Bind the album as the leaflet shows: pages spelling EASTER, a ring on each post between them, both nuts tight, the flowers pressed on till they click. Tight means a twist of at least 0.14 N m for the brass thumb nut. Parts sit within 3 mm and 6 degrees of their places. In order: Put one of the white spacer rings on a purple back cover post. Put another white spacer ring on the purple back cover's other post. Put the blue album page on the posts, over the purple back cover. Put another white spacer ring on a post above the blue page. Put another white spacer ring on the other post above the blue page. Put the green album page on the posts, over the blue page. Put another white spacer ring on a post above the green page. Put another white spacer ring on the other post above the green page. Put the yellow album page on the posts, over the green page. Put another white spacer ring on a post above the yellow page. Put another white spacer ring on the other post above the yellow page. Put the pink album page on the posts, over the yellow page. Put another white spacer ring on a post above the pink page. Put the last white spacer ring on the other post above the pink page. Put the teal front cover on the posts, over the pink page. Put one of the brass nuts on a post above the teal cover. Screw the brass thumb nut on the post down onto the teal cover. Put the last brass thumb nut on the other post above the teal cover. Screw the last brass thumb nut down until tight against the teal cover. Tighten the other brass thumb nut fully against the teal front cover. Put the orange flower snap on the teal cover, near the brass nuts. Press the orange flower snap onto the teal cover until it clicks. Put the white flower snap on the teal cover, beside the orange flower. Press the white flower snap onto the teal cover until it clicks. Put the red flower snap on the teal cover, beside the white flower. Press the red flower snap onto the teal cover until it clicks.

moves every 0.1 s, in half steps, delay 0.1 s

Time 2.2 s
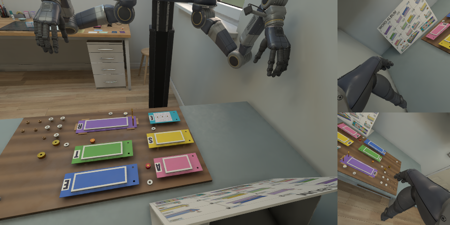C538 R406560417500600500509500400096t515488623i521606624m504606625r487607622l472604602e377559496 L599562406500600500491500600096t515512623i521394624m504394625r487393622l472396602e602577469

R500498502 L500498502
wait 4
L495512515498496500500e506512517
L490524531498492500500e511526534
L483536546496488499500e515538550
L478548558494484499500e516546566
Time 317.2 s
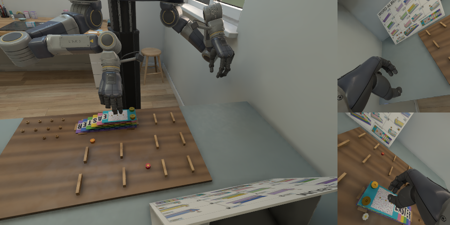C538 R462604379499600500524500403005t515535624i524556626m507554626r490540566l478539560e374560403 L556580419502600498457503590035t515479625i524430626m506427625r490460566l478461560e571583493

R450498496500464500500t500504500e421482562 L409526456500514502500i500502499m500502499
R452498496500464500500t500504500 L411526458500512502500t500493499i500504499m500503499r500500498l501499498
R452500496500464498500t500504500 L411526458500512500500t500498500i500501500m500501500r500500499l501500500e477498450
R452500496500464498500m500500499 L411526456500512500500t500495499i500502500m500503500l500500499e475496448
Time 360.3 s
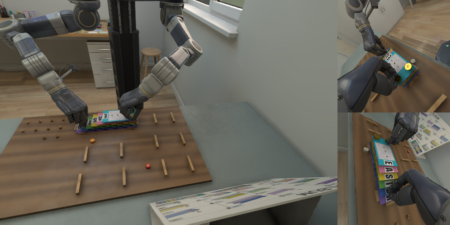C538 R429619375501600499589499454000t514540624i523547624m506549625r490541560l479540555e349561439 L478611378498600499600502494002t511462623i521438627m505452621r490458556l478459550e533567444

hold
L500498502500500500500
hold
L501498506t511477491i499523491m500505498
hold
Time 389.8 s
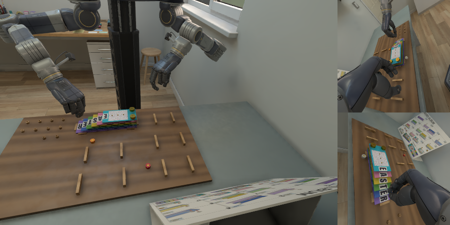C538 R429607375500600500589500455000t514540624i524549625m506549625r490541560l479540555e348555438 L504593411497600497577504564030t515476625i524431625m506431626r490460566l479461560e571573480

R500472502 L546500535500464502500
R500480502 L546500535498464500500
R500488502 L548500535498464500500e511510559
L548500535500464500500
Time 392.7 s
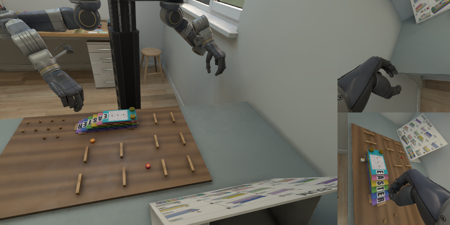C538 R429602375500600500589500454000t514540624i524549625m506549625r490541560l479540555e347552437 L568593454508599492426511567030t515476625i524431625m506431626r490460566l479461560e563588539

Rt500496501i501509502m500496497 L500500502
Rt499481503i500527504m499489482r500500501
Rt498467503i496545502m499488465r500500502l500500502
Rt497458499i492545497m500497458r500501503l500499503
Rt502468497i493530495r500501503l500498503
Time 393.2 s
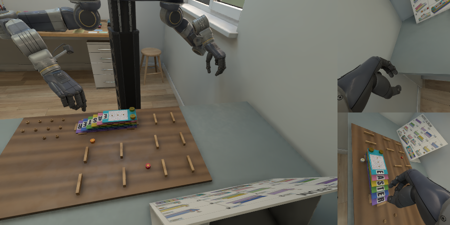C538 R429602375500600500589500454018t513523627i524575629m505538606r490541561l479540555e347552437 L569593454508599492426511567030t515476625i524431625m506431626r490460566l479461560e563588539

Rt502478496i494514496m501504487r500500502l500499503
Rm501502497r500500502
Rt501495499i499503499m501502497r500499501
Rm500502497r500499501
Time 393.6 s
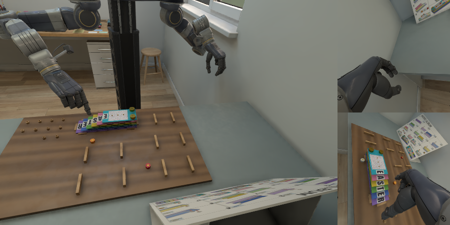C538 R429602375500600500589500454069t514489623i515604624m506542577r490541565l478539559e347552437 L569593454508599492426511567030t515476625i524431625m506431626r490460566l479461560e563588539

R502500500t501504501i500495501r500499501
R509502492500502500500t501513501i500488501
R516508480t500514501i500488501
R527514466500504500500t500512501i500488500
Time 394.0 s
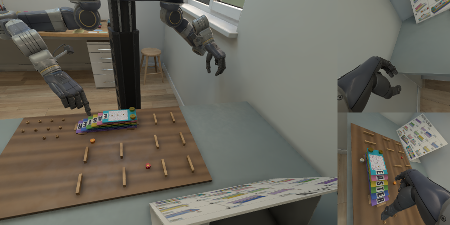C538 R430602374500600500589500454065t515492624i515598625m506544574r490540566l478539559e348552436 L568593454508599492426511567030t515476625i524431625m506431626r490460566l479461560e563588539

R538520455500506500500i500487500e525502446
R547528443500508500500i500487500e537504433
R552532438498510500500t500501498i500488500e546510429
R544536448498508500500t500507499i500488500e541514444
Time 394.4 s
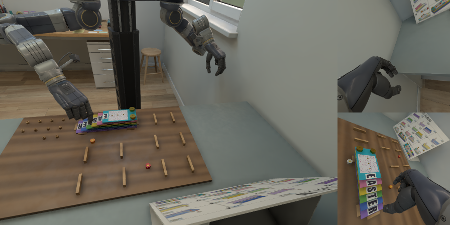C538 R437607364500600500587500450044t515504625i515582625m506544574r490540566l478539559e354553424 L569593454508599492426511567030t515476625i524431625m506431626r490460566l479461560e563588539

R531534465500506498500t500509499i500489500e529516465
R515526483t500510500i500495500
R503520497498502500500t500511500i500496500
Rt500511500
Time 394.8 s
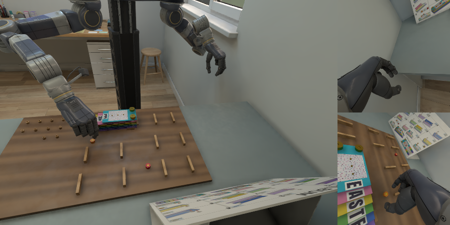C538 R445614355500600501584500446029t515513624i515569625m506543574r490540566l478539559e360556415 L569593454508599492426511567030t515476625i524431625m506431626r490460566l479461560e563588539

Rt500507500i500499500
Rt500503499i500495499m500500499
Rt500502500i499500500m500500501
Rt500503499i500497499m501500500
Rt500508499i501493498m500500498r500500498l501501498
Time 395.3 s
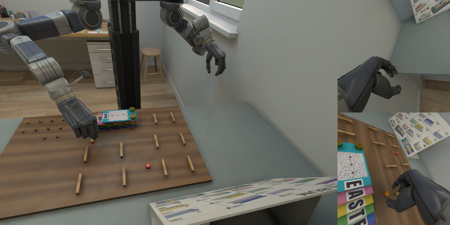C538 R445616355500600500584500446017t515523624i515567625m506543574r490540566l478539559e361557415 L569593454508599492426511567030t515476625i524431625m506431626r490460566l479461560e563588539

Rt499500500i500499500m500501500r499500500l501500500
Rt500504500i500497500m500500499r500500499l500500499
R500502500t500498501i499505501m500500502r500500501l500500501
R500516502500498500500i499504501m500500501l500500501
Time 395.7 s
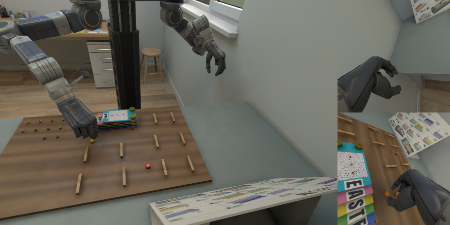C538 R445616355500600500584500446011t515527624i516563625m507544573r490540565l479539559e361557415 L569593454508599492426511567030t515476625i524431625m506431626r490460566l479461560e563588539

R503526503
R503526503
R500522502
R498514502
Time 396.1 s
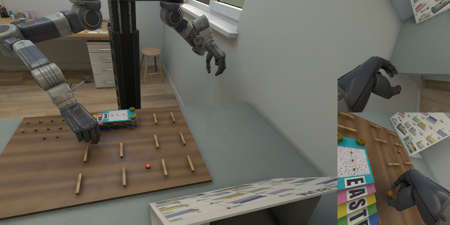C538 R445621355500600500585500447015t515526624i515567626m507544574r490540566l479539560e361560415 L569593454508599492426511567030t515476625i524431625m506431626r490460566l479461560e563588539

R498506502
hold
Rt500505500i501494500
hold
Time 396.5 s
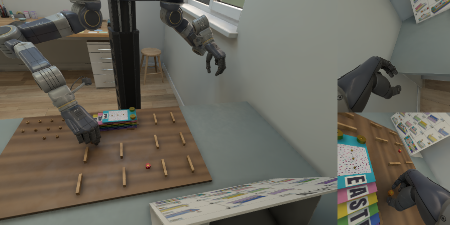C538 R445622356500600500585500447015t515526624i515568626m507544574r490540566l479539560e362561416 L569593454508599492426511567030t515476625i524431625m506431626r490460566l479461560e563588539

Rt500505500i501493500
Rt500504500i501493499
Rt500504500i501493499
Rt500504500i500495500
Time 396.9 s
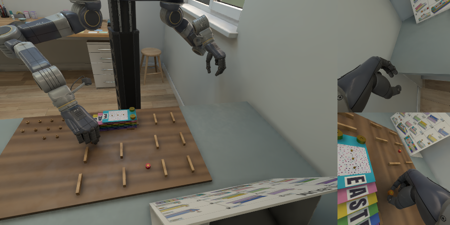C538 R445622355500600500585500447006t515531625i516561626m507544574r490540566l479539560e362561416 L569593454508599492426511567030t515476625i524431625m506431626r490460566l479461560e563588539

Rt500503499i500495499m500500499
Rt501507497i501492497m500500497r500500497l500500497
Rl501500497
Rt500509498i501492498m500500497r500500497
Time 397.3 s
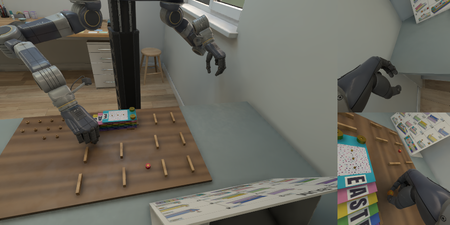C538 R445622356500600500585500447005t515532624i516559626m507544572r490540564l478539558e361561416 L569593454508599492426511567030t515476625i524431625m506431626r490460566l479461560e563588539

Rt500506499i501494499m500500497r500500497l501501498
Rm500500497
Rt501508498i501493498m500500497r500501498l500501498
R500500500t501509498i501492498m500500497r500501498
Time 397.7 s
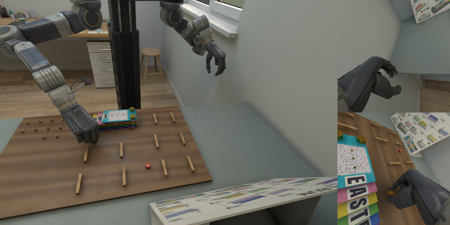C538 R445622356500600500585500447005t515532624i516559626m507544569r490540561l479540555e361561416 L569593454508599492426511567030t515476625i524431625m506431626r490460566l479461560e563588539

R500492500t501510498m500500497l500501498
R500480500t501509498i501492497r500501498
R500460502t501507498i501492497e495476497
R504442507500502498500t501505499i501494498e495464495
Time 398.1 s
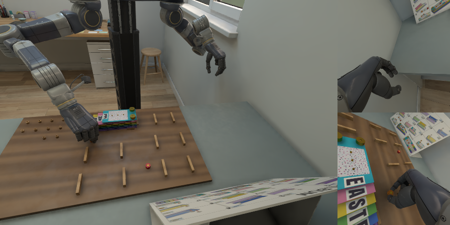C538 R445619355500600500585500447004t515533625i516559626m507544566r490541559l479541553e361560415 L569593454508599492426511567030t515476625i524431625m506431626r490460566l479461560e563588539

R515430521500508498500m500500501r499500501l500499501
R529432541500514500500t501506499
R546456562500522502500t500507498m500500502
R559480575500528500500
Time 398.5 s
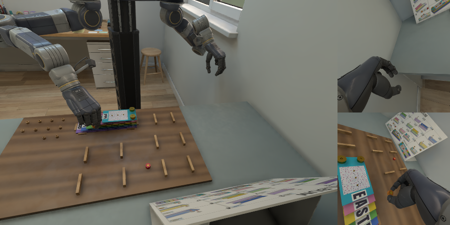C538 R450605361500600500580500440005t515532625i516559626m507544567r490541560l478540554e360551415 L568593454508599492426511567030t515476625i524431625m506431626r490460566l479461560e563588539

R563494583500530500500
R562500581502530500500t501507498i501493498e544502456
R553502566500528500500t501508498i501492498m500500499
R539502551500522500500t501509498i501491498m500500498r500501499l501500499
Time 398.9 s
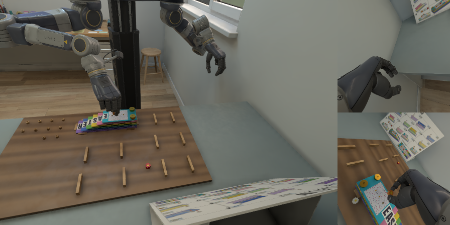C538 R463605378500600500565500424004t515532624i516559626m507544568r490541560l478540554e366549408 L569593454508599492426511567030t515476625i524431625m506431626r490460566l479461560e563588539

R521506532500514498500r500501498l501501499
R507510515500506500500i502490497m500500498l500501498
R501508506502502500500t501507498i502491497
Rt501505499i501494498m499500500l500499500
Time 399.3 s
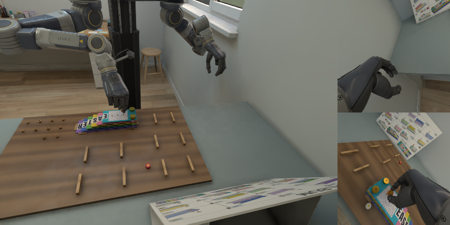C538 R467606384500600500558500419004t515532625i516559626m507544565r490542558l478541553e372552403 L569593454508599492426511567030t515476625i524431625m506431626r490460566l479461560e563588539

R498500500500500500500m500500502r500500501l501499501
Rt500506498r500499502l501499502
Rt501507498
hold
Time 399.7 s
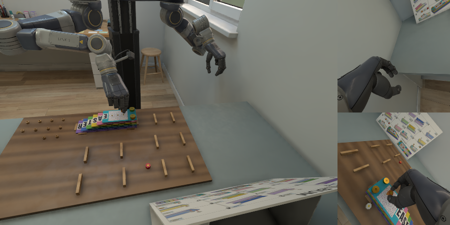C538 R467606384500600500558500419005t515532625i516559626m507544567r490541560l479540554e373553403 L569593454508599492426511567030t515476625i524431625m506431626r490460566l479461560e563588539

hold
R500508502
R500516500
R500516500
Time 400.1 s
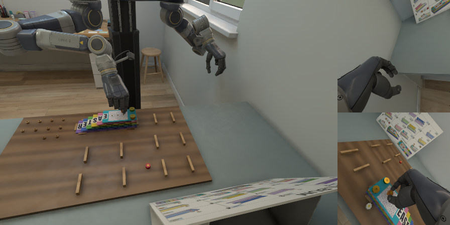C538 R468608384500600500558500419005t515532625i516559626m507544567r490541560l479540554e373553403 L569593454508599492426511567030t515476625i524431625m506431626r490460566l479461560e563588539

R500512500
hold
R498504502
hold
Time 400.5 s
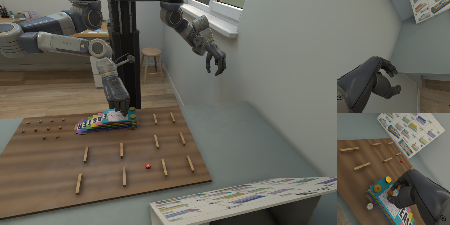C538 R468610384500600500558500419005t515532625i516559626m507544567r490541560l479540554e373555403 L569593454508599492426511567030t515476625i524431625m506431626r490460566l479461560e563588539

hold
R500500502
hold
R498502500
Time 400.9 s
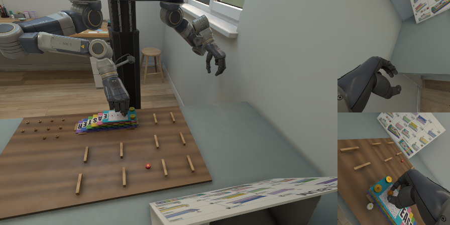C538 R468611384500600500558500419005t515532625i516559626m507544567r490541560l479540554e373556403 L569593454508599492426511567030t515476625i524431625m506431626r490460566l479461560e563588539

Rt500505499i501495499m500500501
Rt500502500i500498500m500500501
Rt500499500i500501500m500500499
Rt500498500i500502500m500500499
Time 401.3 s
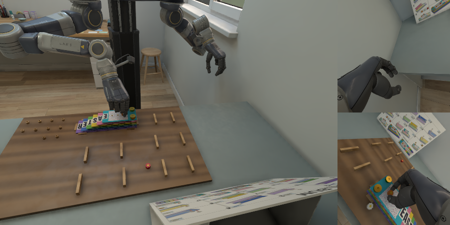C538 R468611384500600500558500419005t515532625i516560627m507544568r490541560l479540554e373556403 L569593454508599492426511567030t515476625i524431625m506431626r490460566l479461560e563588539

Rt500497500i500503500
Rt500496500i499504500
Rt500498500i499505500m500500502r500500501l500500501
Rt500500499i499503499m500499503r500499503l500499502
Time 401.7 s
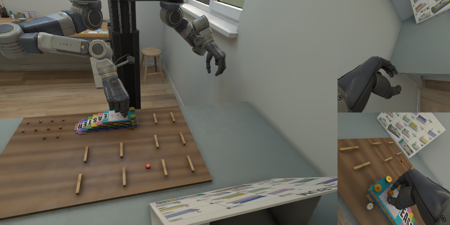C538 R468611384500600500558500419011t515528625i515563626m507544567r490541560l479540554e373556403 L569593454508599492426511567030t515476625i524431625m506431626r490460566l479461560e563588539

Ri500501499m500498504r500499504l501499503
Rt500501500m499499504r500499504
Rr500500502l500500502
Rm500500502r500500502l500500502
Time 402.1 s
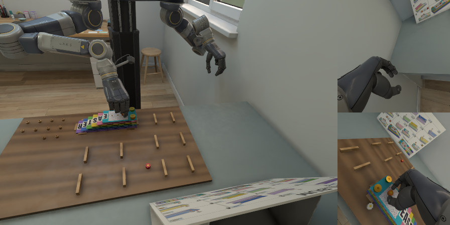C538 R468611384500600500558500419010t515529624i515565625m506543572r490540564l479539557e373556403 L569593454508599492426511567030t515476625i524431625m506431626r490460566l479461560e563588539

Rm500501502
Ri500499500
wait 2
R500488502
R500478502t500505500i500496500
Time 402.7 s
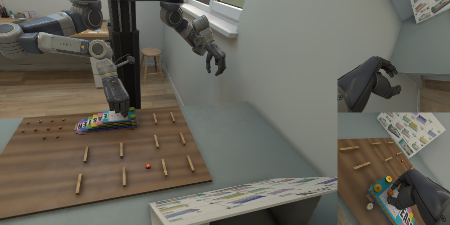C538 R468611384500600500558500419010t515529625i515564626m506544574r490540566l479539559e373556403 L569593454508599492426511567030t515476625i524431625m506431626r490460566l479461560e563588539

R500484500t500506500i500495500e503484495
R502494500t500506500i501494500
R503498497t500505500i501494500
R503498497t500505500i501494500
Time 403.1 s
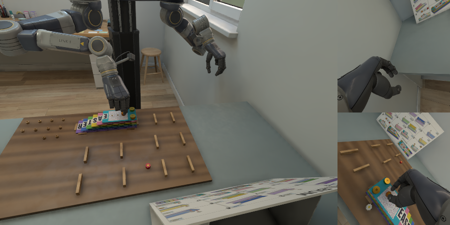C538 R468608383500600500558500419002t515535625i516559626m506544574r490540566l479539559e373553402 L569593454508599492426511567030t515476625i524431625m506431626r490460566l479461560e563588539

R503498497t500505500i501494500
R502498498t500505500i501494500
R500500500t500502499i500497499
R500502500t500508497i501492497m500500498r500500499l500501499
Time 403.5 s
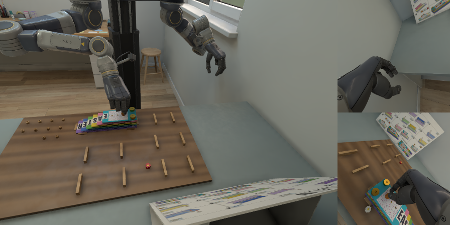C538 R469608382500600500558500419000t515540625i517552626m506544574r490540566l479539559e374553402 L569593454508599492426511567030t515476625i524431625m506431626r490460566l479461560e563588539

R500506502t500507498i500494498m500500497r500500497l501500497
R498508502t500506499i500499500m500500497l500501498
R498508502m500500499r500500499
R498514500t501507498i501498499m500500501r500500501l500500501
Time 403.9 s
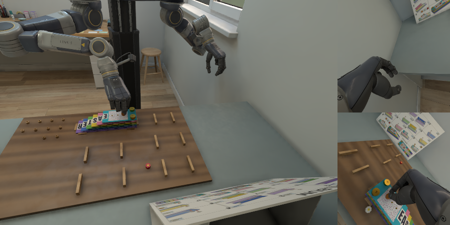C538 R469608383500600500558500419000t515540625i517551625m506544571r490540563l479539557e374554402 L569593455508599492426511567030t515476625i524431625m506431626r490460566l479461560e563588539

R498518498t501510497i501493497m500500499r500501499l500500499
R498520498t501509498i501494498m500500497r500501497l501500498
R498522498t501502499i500501500m500500498r500501498l501500499
R496526499i500502500m500500501r500500501l501500501
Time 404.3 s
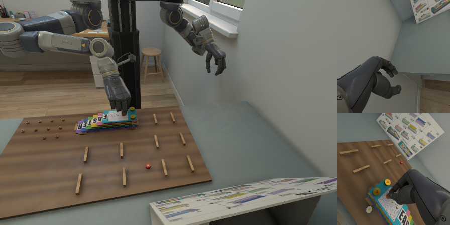C538 R469609383501600500558499419000t514540625i517550625m506544570r490541562l479540556e374555402 L569593455508599492426511567030t515476625i524431625m506431626r490460566l479461560e563588539

Rt501502499m500500503r500499503l500500503
Rt501504499i500501500m500500504r500499503
Rt501506498i500498499m500500502
Ri501498499m500500499r500501500l501500500
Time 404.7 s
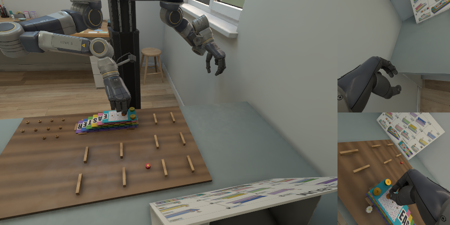C538 R469609383501600500558499419000t514540624i517551625m506544573r490540565l479540558e374555402 L569593455508599492426511567030t515476625i524431625m506431626r490460566l479461560e563588539

Rm500500499l500500499
Rm500500499r500500499
Rm500500499r500500499l500500499
Rr500500498
Rm500500499l500500499
Rm500500499
Rt501505498
Ri500499499m500500499
Ri501499499l501500499
Rt501507498i501497499m500500498r500501498l501501498
R497522497m500500497r500500497l501501498
R497512497t501507498m500500497r500500497l500500498
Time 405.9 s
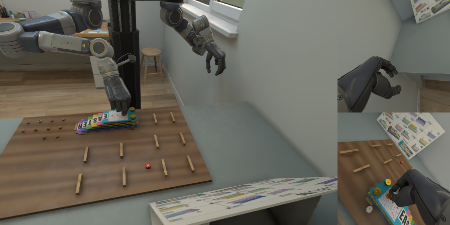C538 R469609383500600500558500419000t514540623i519549625m506544569r490541561l479540555e374555402 L569593455508599492426511567030t515476625i524431625m506431626r490460566l479461560e563588539

R497498497m500500497r499501497l500500498
R498492498497494503500i501498499m500501498
R498486500495484505500t500505498i500500499m500501498l500501499
R499484506493476506500t500504499i500502500m500500501r500500501e496470499
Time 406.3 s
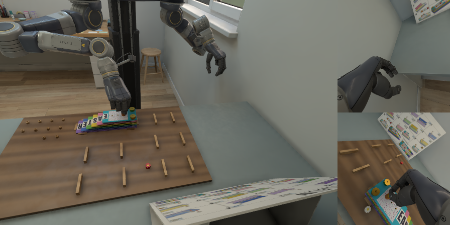C538 R469608382498600499561500421000t514539624i519549625m506544565r490542558l478541553e374554401 L569593454508599493426511567030t515476625i524431625m506431626r490460566l479461560e563588539

R498486511491470506500i500502500l500500501e492468502
R497490513491468508500t500500499i500505501m500499503r500500502
R497492515491466508500t500491500i499514502m500499505r500498503l500500503
R497494517491466506500t500484500i498522502m500500506r500497504l501498505
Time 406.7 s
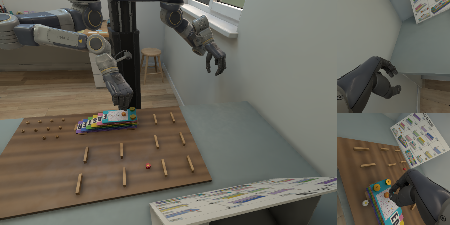C538 R469605384493599491580500439000t514537623i519551626m506543568r490541560l478541554e372546402 L569593454508599492426511567030t515476625i524431625m506431626r490460566l479461560e563588539

R497496517491468506500t500485500i497523501m500500506r500498504
R495498517491468506500i497514499r500500502
R495500517489468504500t500498500i498503498r500500502l500500502e491480506
R498500519489468504500t501500501r500501502e491476506
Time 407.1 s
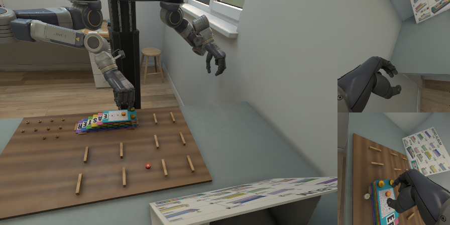C538 R468605387492598483591500458020t514523623i516573627m506543574r490539564l479539558e371544403 L569593454508599492426511567030t515476625i524431625m506431626r490460566l479461560e563588539

R496500519489468504500t501501500
R495500517490468502500t501501500
R495500517490468502500t500502500
R494500518488468501500
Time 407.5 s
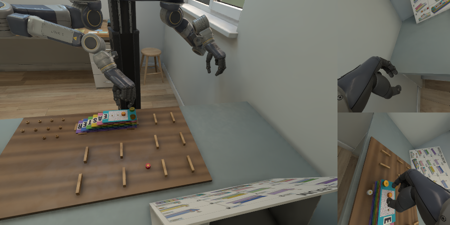C538 R468605390495596473598500482018t515524624i515570626m506543574r490540566l478539560e368539405 L569593454508599492426511567030t515476625i524431625m506431626r490460566l479461560e563588539

R494502518488468501500
R495504517488466501500
R495504517489468498500
R495506515489468498500e496466509
